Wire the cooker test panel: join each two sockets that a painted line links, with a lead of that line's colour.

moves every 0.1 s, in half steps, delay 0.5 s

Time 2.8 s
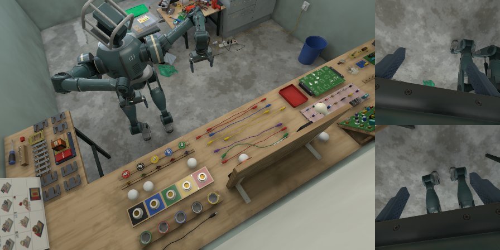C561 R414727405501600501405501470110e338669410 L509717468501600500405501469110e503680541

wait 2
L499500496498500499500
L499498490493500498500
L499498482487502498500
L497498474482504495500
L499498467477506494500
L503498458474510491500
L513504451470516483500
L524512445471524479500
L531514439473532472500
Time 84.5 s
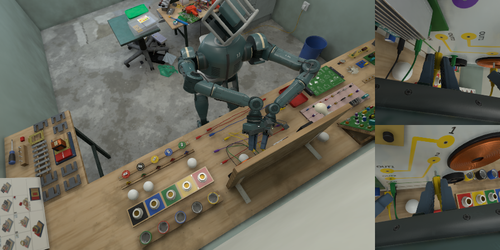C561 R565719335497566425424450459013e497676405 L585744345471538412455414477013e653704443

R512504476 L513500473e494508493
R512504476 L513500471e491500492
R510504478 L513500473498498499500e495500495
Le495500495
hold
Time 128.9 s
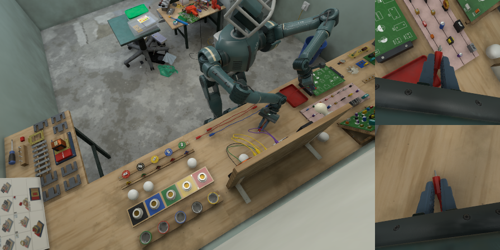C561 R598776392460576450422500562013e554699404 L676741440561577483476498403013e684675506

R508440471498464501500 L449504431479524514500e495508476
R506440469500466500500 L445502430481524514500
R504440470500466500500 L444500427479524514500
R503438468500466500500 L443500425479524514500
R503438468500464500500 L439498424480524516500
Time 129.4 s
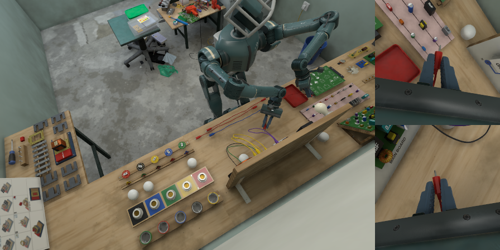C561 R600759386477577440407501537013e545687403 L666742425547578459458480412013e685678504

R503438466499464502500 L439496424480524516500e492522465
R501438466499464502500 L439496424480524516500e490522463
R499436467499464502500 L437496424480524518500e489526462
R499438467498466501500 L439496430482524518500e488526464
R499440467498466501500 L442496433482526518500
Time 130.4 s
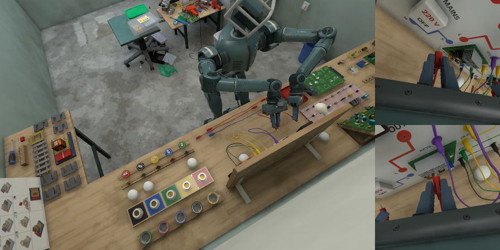C561 R602724367521575438405500468013e514674403 L634741384496561421438436454013e680690483

hold
hold
hold
hold
R501502502
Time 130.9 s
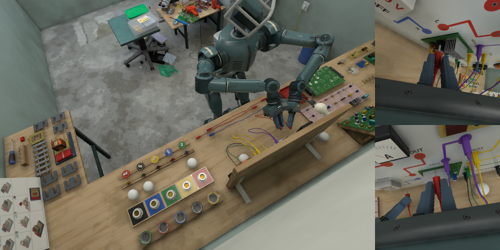C561 R602716363531576442412500453013e510675403 L626741376483554418438429466013e679694480

hold
R500502500
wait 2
R523512493 L498510480
R544524487502500501500 L497518461
R549526482 L500520454499502498500
R540516478 L505512459
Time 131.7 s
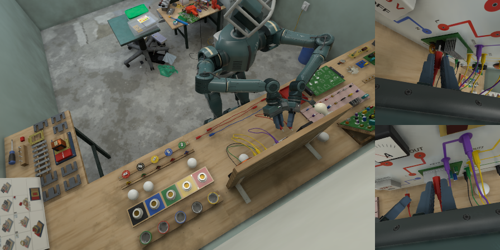C561 R602716363531576442412500453013e510675403 L626741376483554418438429466013e679694480

R528508480 L507506467
R519504480 L509502474
R513502480 L509500479e487490489
R510500483 L509498481
R509500481 L509500481
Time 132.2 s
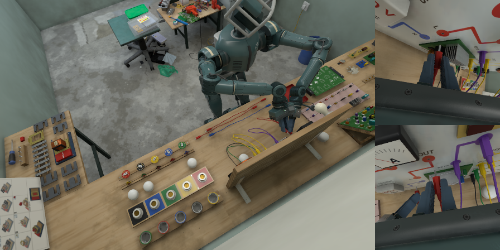C561 R611720360530577443412500453013e518676402 L626744368483554418437430467013e675695475

R510500478 L510500478
R511502474 L514500475500500500500
R513502473 L513500473
R512502476 L513500473
hold
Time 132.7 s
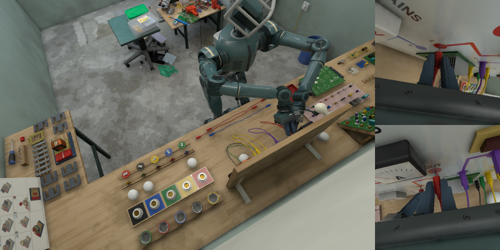C561 R615721355530576443412500453013e524678401 L628745362483554418437430467013e671694471

hold
R504502491 L506500490
R498502499497500497512 L501500498498498501512
R498502501 L500500500
hold
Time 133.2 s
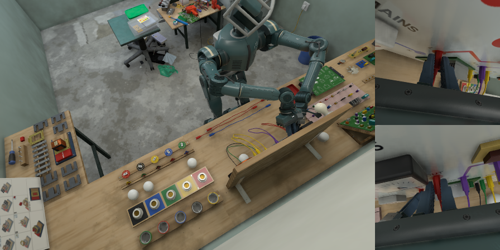C561 R616721353529577444412500453013e527680401 L630745360482555419437430466013e669694469

hold
R499496504 L503496503
R490480517 L507486523
R480462531500502500500 L508474543500498500500
R466462541501508502500e471466515 L508478556504492499503
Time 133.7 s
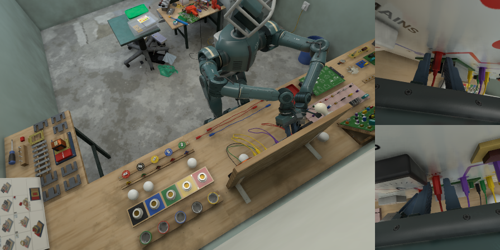C561 R616722353530577443412500453025e525679401 L630745359482555418437430466025e670694469

R453476540501516502503 L508494558507486496500
R438498536502524501500 L506512559513478494500
R426512533502530501500 L504524557517472493500e500484506
R422520534502534501500 L499526556517470493500e488482495
R423524536502534501500 L495528555516468491500
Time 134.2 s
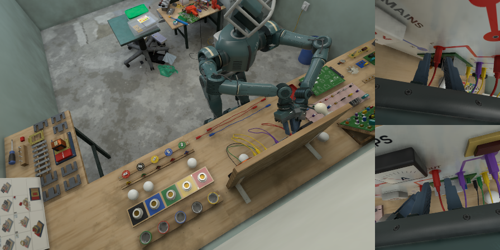C561 R613716357530576443411500454025e523677402 L631741366484555418438430465025e673692473

R425528536502534501500 L495528555516468491500
R424530534504534501500 L492526554517468493500
R424532532502534499500e469496507 L490524553519468493500
R426534531502534499500 L488520551517468493500
R428536531502534499500 L488520551517468493500
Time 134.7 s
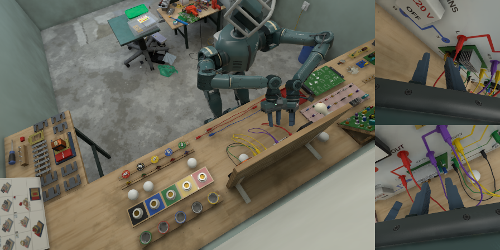C561 R595717367513577438402500478028e513671405 L632746382505565424445439443028e675688478

R429538528502534499500 L488520551517468493500
R430540526502534499500 L487518549517466493500
R430542526500536500500 L485516548517466495500
R434544525500536500500 L485516548519468495500
R436546522500534500500 L485516548519470495500
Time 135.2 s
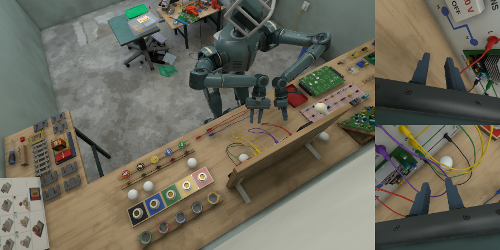C561 R572727377492579439401500513028e502671406 L629753397533575443465454419028e667685470

R439546519500534500500e481514497 L484516546517468495500
R441546519500536500500e489514497 L482516545517468495500
R447546517500536500500 L481514543517468495500
R448550515500536500500 L481514543518468497500e465508481
R452550514500534500500 L481514543518468497500e464502483
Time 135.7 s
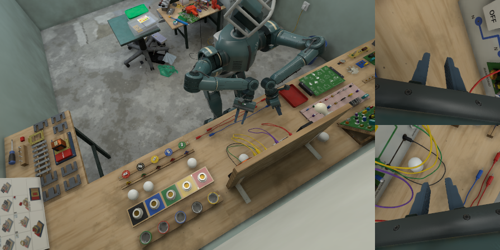C561 R554739383473579444410501544028e496676405 L624757411550581469490470405028e657685463

R456550513500532500500 L481514543517468495500e460498484
R460550511499532502500 L480514541517470495500e465504485
R463548510499532504500 L478514540517470495500e465508485
R472546510501530504500 L479514537518470497500e465504487
R477540508501524502500 L482510530516474498500e474506491
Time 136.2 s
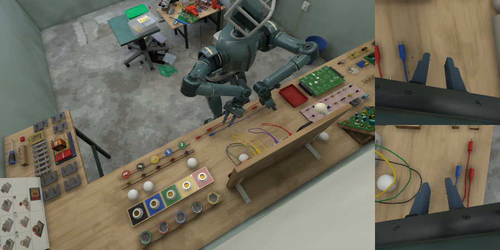C561 R540751387458578455428501569028e493680404 L620761422558582496515484402028e649688458

R487524506501514502500 L488506518508486498500
L496502507502496499500
R500500500500500500500
L500500500500500500500
R498502499 L502502501
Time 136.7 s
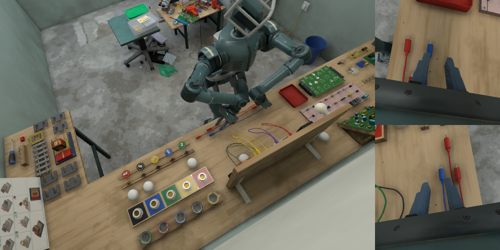C561 R530765390444577470452500588028e494688401 L614765433558577528544499410028e638689454

R481512491 L519516509
R466526483498500499500 L534530517
R465540481e468530505 L535542519
R473546487e477540500 L525546514
R483544492e487536498 L515544508
